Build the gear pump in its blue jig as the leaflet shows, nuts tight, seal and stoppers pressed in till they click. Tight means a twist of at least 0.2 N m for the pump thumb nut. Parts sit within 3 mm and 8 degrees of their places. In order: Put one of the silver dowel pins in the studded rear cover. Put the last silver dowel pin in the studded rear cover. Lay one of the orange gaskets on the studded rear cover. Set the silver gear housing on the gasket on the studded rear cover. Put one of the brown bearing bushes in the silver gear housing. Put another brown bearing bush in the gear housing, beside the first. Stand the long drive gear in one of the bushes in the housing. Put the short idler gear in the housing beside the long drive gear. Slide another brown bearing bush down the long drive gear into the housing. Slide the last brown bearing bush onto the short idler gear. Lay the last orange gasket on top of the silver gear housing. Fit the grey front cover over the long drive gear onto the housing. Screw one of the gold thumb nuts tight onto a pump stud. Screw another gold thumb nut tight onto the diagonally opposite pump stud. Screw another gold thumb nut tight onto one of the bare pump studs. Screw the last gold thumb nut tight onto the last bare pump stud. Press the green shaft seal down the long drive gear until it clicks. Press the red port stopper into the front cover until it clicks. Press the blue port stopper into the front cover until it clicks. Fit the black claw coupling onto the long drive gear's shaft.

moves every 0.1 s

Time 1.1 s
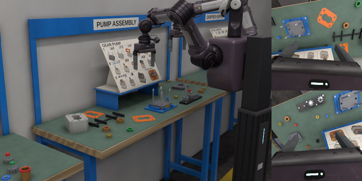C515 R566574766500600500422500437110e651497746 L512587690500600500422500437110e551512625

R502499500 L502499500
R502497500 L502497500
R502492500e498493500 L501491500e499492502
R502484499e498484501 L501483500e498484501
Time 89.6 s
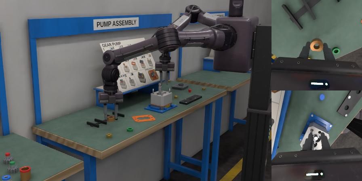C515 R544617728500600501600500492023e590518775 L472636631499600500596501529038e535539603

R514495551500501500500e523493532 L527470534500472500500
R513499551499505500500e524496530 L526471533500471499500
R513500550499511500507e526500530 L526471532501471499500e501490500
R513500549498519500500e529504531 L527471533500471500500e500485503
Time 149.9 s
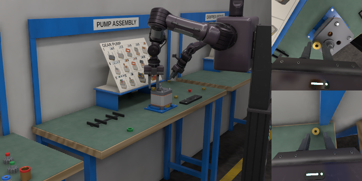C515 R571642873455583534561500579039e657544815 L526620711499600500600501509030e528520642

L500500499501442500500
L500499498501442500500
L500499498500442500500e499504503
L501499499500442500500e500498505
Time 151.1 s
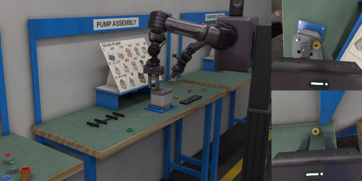C515 R571642873455583534561500579039e656544815 L526620711499600499407500538030e527524642

L501500498500442500500e500500503
L500500498500442500500
L501499499501442500500e500500502
L501500499501441500500e500500502
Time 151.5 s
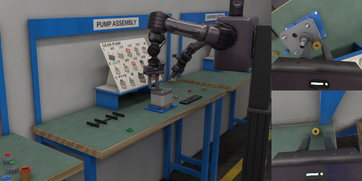C515 R571642873455583534561500579039e656544815 L526620711500600500412500453030e527524641

L501499498500442500500
L501500498500446500470
L500500499501466500500
L500500498501488500500
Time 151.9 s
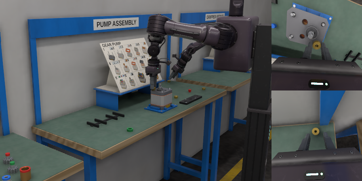C515 R571642873455583534561500579039e656544815 L526621711500600500457500410025e526528640

L501499498
hold
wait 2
L501499498500525500500e502491506
L501499498500549500500
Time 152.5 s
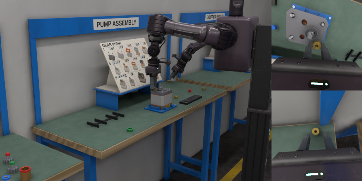C515 R571642873455583534561500579039e657544815 L526621711500600500445500417025e527526641

L501499498500558500500
L501499498500558500500e503488508
L501499498500558500500
L501499498499558500500
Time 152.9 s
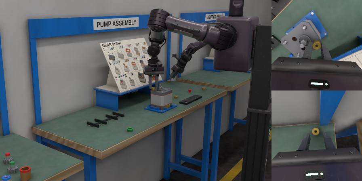C515 R571642873455583534561500579039e657544815 L526621711500600500401500490025e528521642

L500499498499559500500e504487510
L500499498500559500500
L500499498500558500500
L500499498500558500500e505487509
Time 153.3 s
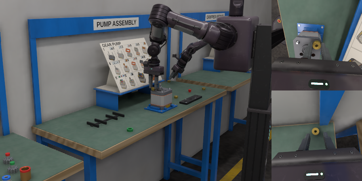C515 R571642873455583534561500579039e657544815 L527621711500600500429500571025e530516644

L500499498500558500500e503493507
L500499498500558500500
L500499498500558500500e500501504
L500499498500559500500
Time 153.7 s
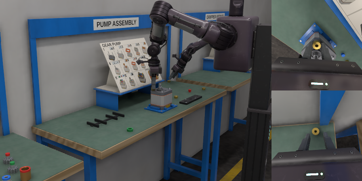C515 R571642873455583534561500579039e656544815 L527621710500600500510500600025e531513645

L500499499500559500500e500501504
L500499499500558500500
L500499499500558500500e499503502
L500499499500559500500
